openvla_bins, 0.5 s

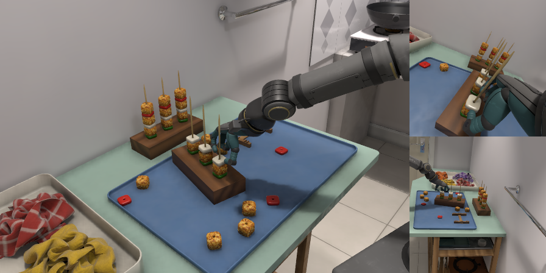R 35 52 864, -26 90 35, -46 -44 77, 27, tips 13 12 91, 13 66 91, 5 36 57. Base. Camera 578, -5 -86 -51

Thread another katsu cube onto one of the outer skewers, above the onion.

125 58 87 133 148 152 86 128 128 128 128 127 129 128 129 130 128 128 128
